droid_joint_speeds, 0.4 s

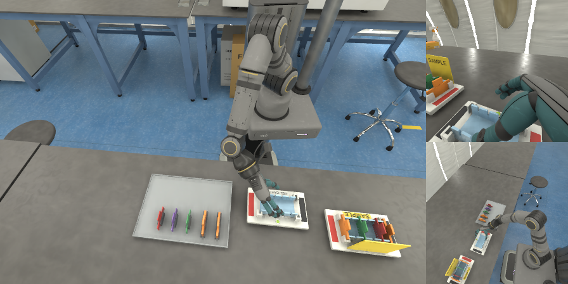R joints 49 26 17 119 80 48 -79, 479 -62 939, 11 71 -70, 99 -9 6, 72, tips 13 -3 104, 17 82 106, 4 81 105. Torso joints 541. Camera 723 -250 1576, -59 -1 -81, 2 100 -2

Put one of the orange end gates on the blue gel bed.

[-0.12, -0.20, -0.07, 0.03, -0.06, -0.38, 0.45, 0.52, -0.001, 0.050, 0.000, 0.000, -0.043, -0.001, 0.000, -0.044, 0.000, 0.000]
